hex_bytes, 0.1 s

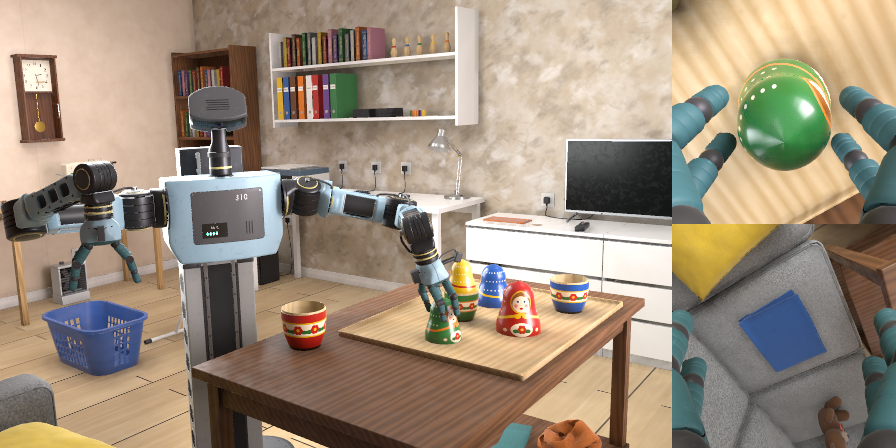R -513 344 1407, 0 100 0, 93 0 37, 112, tips 19 -66 131, 19 66 131, -19 66 131, -19 -66 131. L 248 498 1604, 28 96 8, 27 0 -96, 70, tips 18 43 131, 19 -43 131, -19 -43 131, -19 43 131. Base. Camera 1339, -1 17 99, 100 3 0

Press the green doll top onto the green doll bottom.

8008008008008008000008008008008008008008008008008008008008008008008008008005E9800800800800800800800800800800800800800800800
